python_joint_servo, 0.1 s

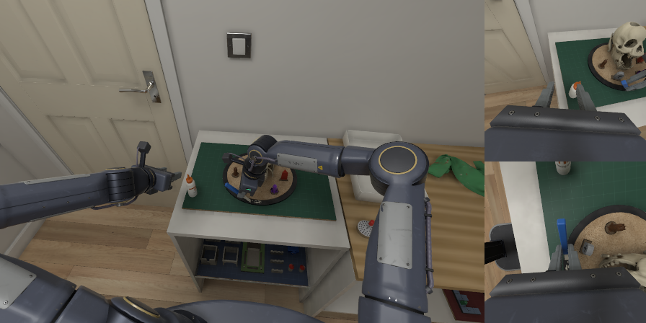R joints 4 70 45 81 121 -56 -30, 515 61 66, 1 28 -96, 100 -2 0, 11. L joints 70 34 60 124 54 -17 72, 503 287 157, 72 -18 -67, -24 -97 0, 44. Torso joints 533. Base. Head 6 48. Camera 51 10 745, 66 7 -74, 10 -99 0
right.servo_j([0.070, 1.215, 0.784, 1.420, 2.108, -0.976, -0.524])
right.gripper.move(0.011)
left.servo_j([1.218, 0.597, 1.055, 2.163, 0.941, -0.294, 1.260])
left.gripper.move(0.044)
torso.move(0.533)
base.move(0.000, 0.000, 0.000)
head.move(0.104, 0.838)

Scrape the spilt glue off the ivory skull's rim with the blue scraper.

right.servo_j([0.121, 1.190, 0.782, 1.460, 2.108, -0.975, -0.546])
right.gripper.move(0.000)
left.servo_j([1.216, 0.596, 1.054, 2.163, 0.942, -0.294, 1.259])
